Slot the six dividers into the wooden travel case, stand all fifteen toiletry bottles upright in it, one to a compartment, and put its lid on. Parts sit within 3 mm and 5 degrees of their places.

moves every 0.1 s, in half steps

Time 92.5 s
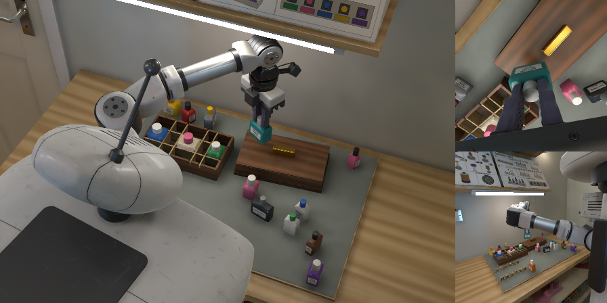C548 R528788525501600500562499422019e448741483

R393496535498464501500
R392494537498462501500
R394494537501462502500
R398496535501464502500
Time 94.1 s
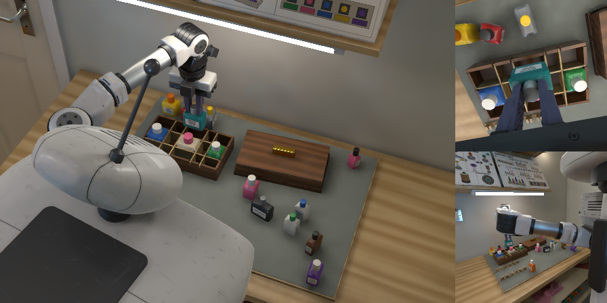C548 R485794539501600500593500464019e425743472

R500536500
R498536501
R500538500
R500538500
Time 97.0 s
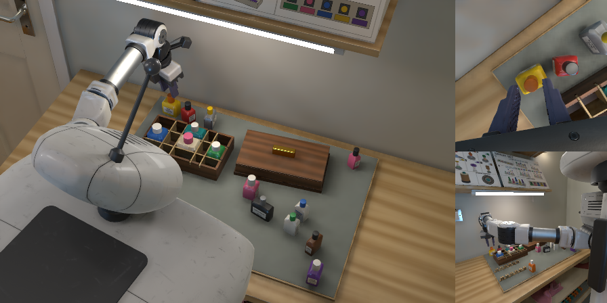C548 R467805570515598515573500431030e428756476

R500500500500500500500
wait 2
R503506500
R505514503
R502524503498500501500
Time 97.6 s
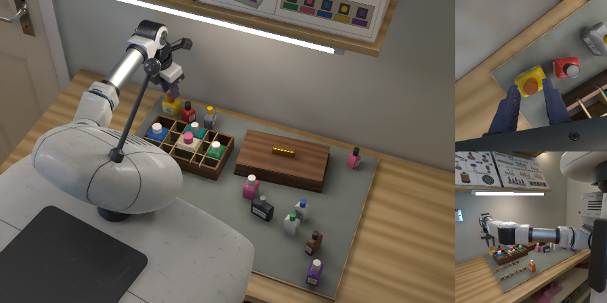C548 R467807570515598514572499431030e428757476

R501526502
R500522500
R500514500
hold
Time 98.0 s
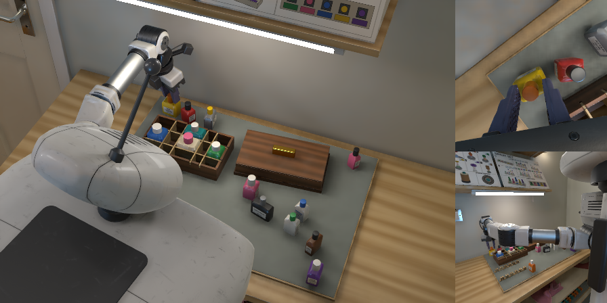C548 R467811570514598514573499431030e428759477

hold
hold
R500500500500500500470
hold
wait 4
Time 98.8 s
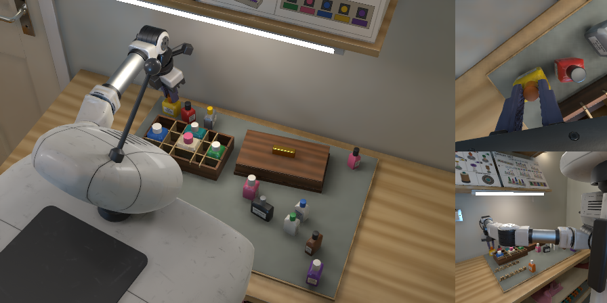C548 R467811570514598514573499431019e428759477

hold
hold
R499492498
R499480498
R498456491500498500500
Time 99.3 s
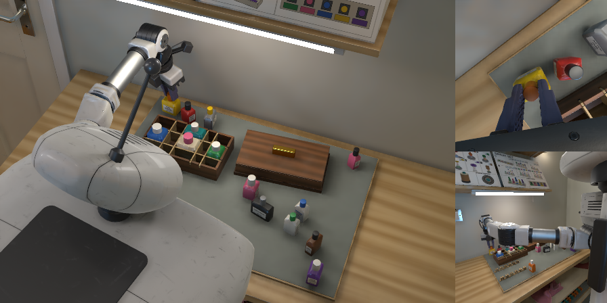C548 R467808570514598514573499431019e428758477

R497432480500496500500
R493422465500494500500
R492426448500492500500
R489440437499490498500
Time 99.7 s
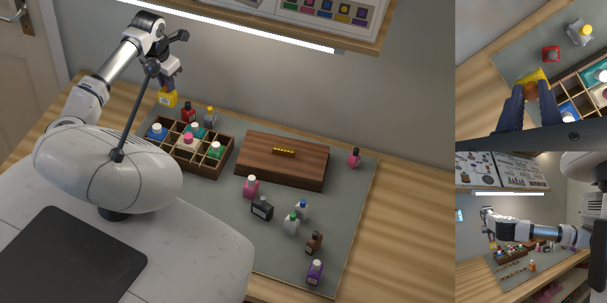C548 R466794562513598515576500435019e422750472

R489454435499490498500
R489476440499492498500
R491498453499494498500
R495516471499496498500
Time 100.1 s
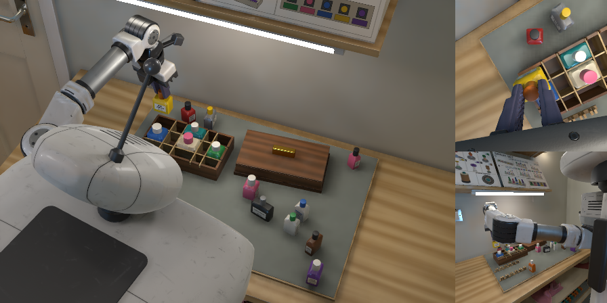C548 R464788550513598516580499439019e413746463

R499520488
R500516497
R500510500
R500506500
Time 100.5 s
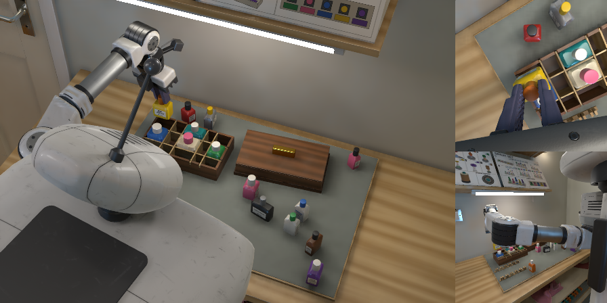C548 R464791548513598516580499440019e411748462

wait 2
R500500500
hold
R500508500500498500500
R502520499
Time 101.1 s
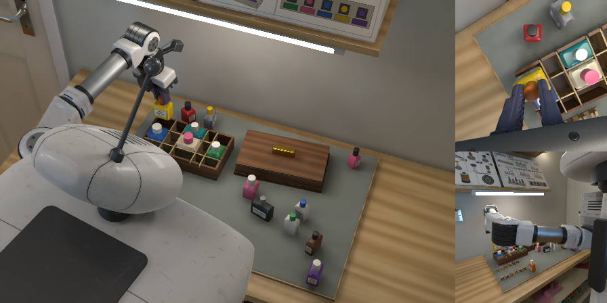C548 R464792548513598516580499440019e411748462

R502530499
R499536498
R497538500
R500538500
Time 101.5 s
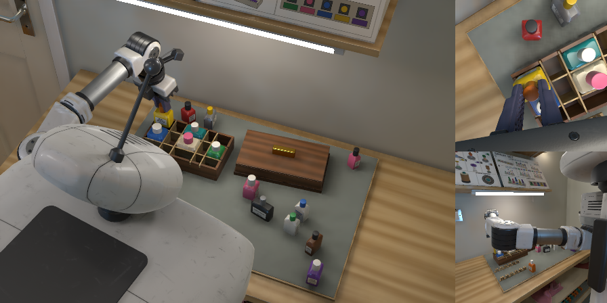C548 R464800548513598516581499441019e410752462

R501540502
R500542500
R500534500
R500522500
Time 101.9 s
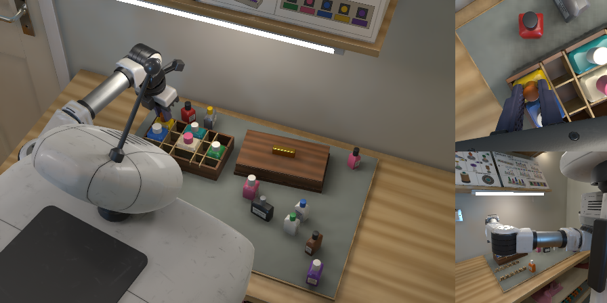C548 R464808548513598516581498441019e409756462

R500512500
hold
hold
R500504500500500500514
R500504500500500500511
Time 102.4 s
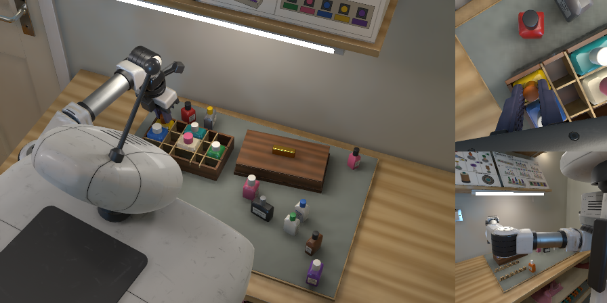C548 R464809548514598516581499441019e409757462

hold
hold
hold
hold
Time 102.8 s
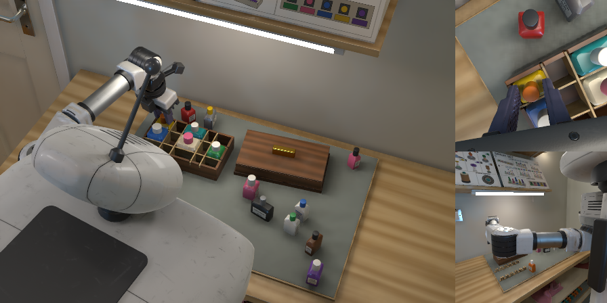C548 R464810548514598516581499441030e409757462

R500490500
R502476499
R506466495498504501500
R513462487498508501500
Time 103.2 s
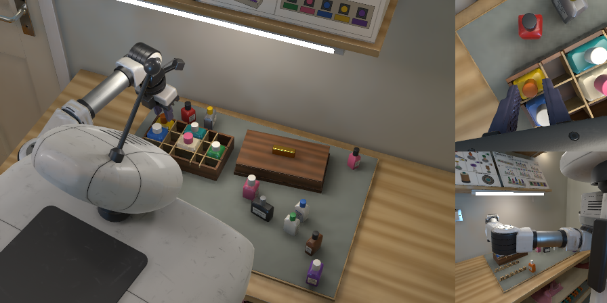C548 R464805548513598516580499440030e410755462

R531472471498520501500
R553486451495534504500e504496502
R567496437495544507500e509500508
R575500431495550507500
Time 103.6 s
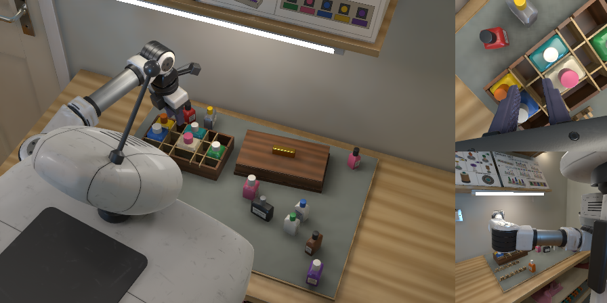C548 R475801538514599510564499423030e410753462

R576500428495552507500
R576502428496552508500
R579502428498552507500
R577502430498552507500
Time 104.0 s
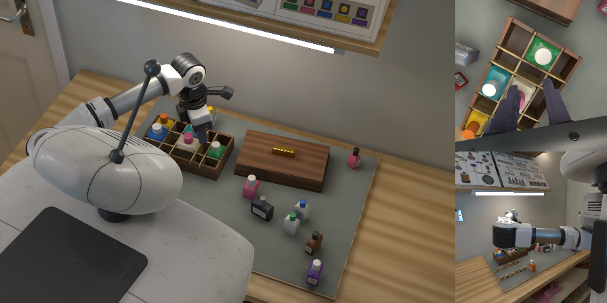C548 R492802523511599503530500404030e414752466

R577500430498552507500
R577500430499552508500
R575502431499550508500
R572504433501550507500
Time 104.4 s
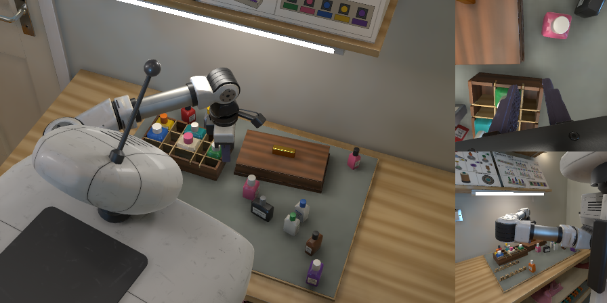C548 R508802507505600500491500400030e423750472

R564506439499544506500
R553508451501536504500
R538510465501526504500
R524512479500516503500
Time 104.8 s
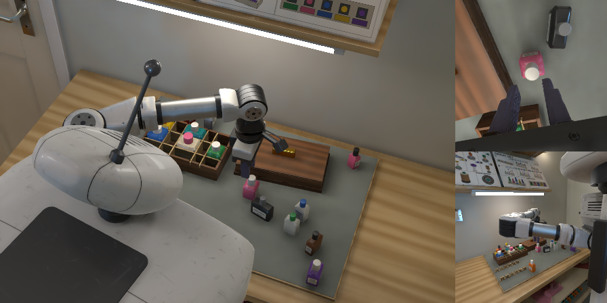C548 R519803497501600500465500406030e432749477

R513510490500508500500
hold
hold
hold
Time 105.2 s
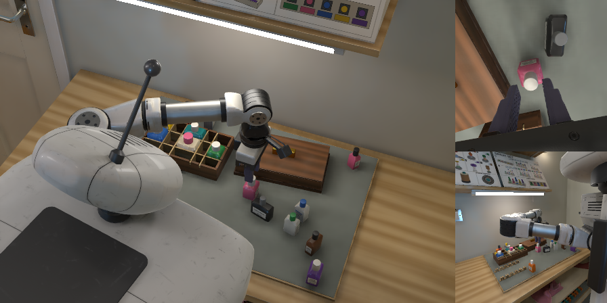C548 R522805495500600500460500408030e433749478

R500510500500498500500
R500520500
R500528500500498500500
R500528500
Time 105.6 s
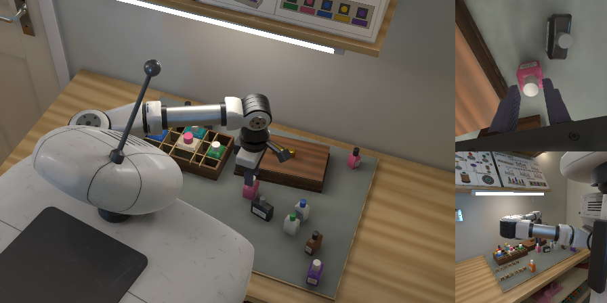C548 R522809495500600500462500408030e433751478

R500522500
R500514500
hold
hold
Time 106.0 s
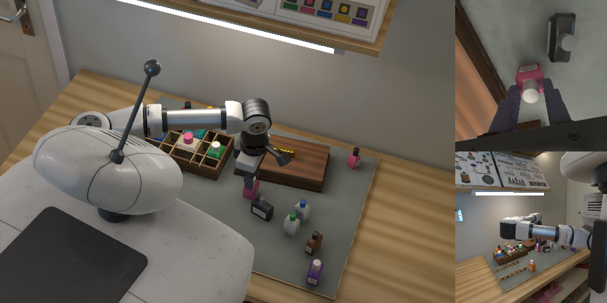C548 R522812495500600500462500408030e433753479

hold
R500500500500500500470
hold
hold
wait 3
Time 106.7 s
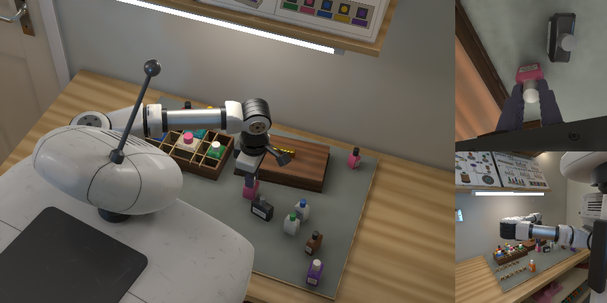C548 R522812495500600500462500408019e433753479

R500490503500498500500
R497474505500494500500
R491454515500482500500
R485432530500462500500e494470492
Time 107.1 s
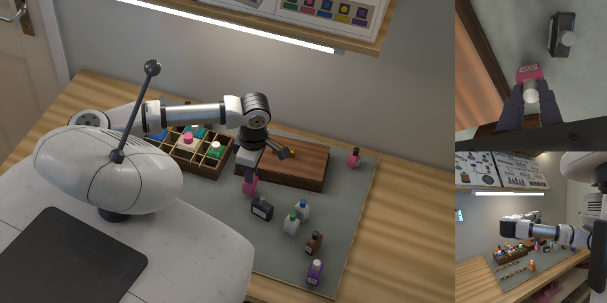C548 R521806497500600500468500405019e432750478

R479430544500446500500
R474444554500434500500
R471460561500426500500
R468466566500420500500
